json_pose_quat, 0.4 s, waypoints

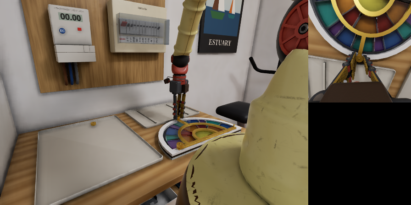R 461 -443 55, 0 0 -100, 12 99 0, 23. Base. Camera 92 251 361, 57 -76 -30, -80 -60 0
{"arm": {"position": [0.461, -0.443, 0.055], "rotation": [0.002, -0.062, -0.998, 0.000], "gripper": 0.023}, "base": [0.000, 0.000, 0.000]}

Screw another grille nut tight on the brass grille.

{"arm": {"position": [0.461, -0.442, 0.056], "rotation": [0.002, -0.262, -0.965, 0.004], "gripper": 0.039}}
